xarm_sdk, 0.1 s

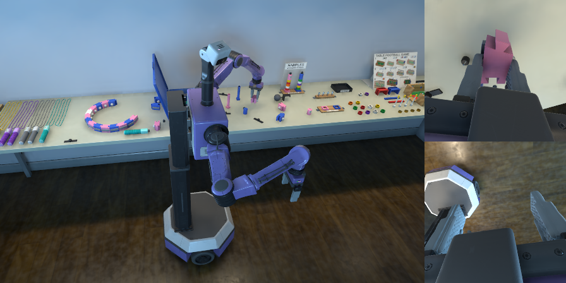R 350 -481 250, 0 0 -100, 0 -100 0, 94. L 512 568 101, 1 0 -100, 80 -60 1, 35. Base. Camera -163 -1273 1234, 15 76 -63, 99 -17 3
right.set_servo_cartesian([350.0, -480.8, 250.1, 180.0, 0.0, 0.0])
right.set_gripper_position(850)
left.set_servo_cartesian([512.3, 568.4, 101.5, 179.6, -0.4, 52.8])
left.set_gripper_position(313)
base.move(0.0, 0.0, 0.0)

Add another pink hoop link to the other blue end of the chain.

right.set_servo_cartesian([349.6, -481.5, 250.0, 180.0, -0.1, 0.0])
left.set_servo_cartesian([481.9, 493.9, 123.4, 180.0, -0.1, 37.3])
left.set_gripper_position(2)
base.move(-0.1, 0.0, 0.0)
